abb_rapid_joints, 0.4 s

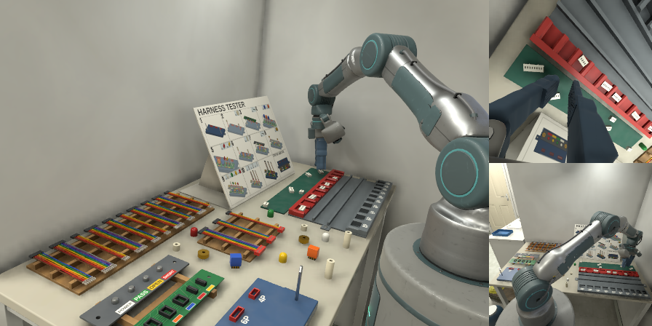R joints 52 59 60 -4 70 -71, 434 -542 51, -16 10 -98, -35 93 15, 21. Torso joints 129. Base. Camera 165 756 466, 38 -87 -31, -90 -42 8
MoveAbsJ [51.9,59.2,60.3,-4.1,70.5,-71.3], vmax, fine, tool0;
g_MoveTo 20.9;
Set_torso [128.7];
Set_base [0.0,0.0,0.0];

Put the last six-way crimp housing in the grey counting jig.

MoveAbsJ [43.5,61.3,60.4,-25.2,68.4,-73.5], vmax, fine, tool0;
g_MoveTo 30.6;
Set_base [0.1,0.2,0.0];
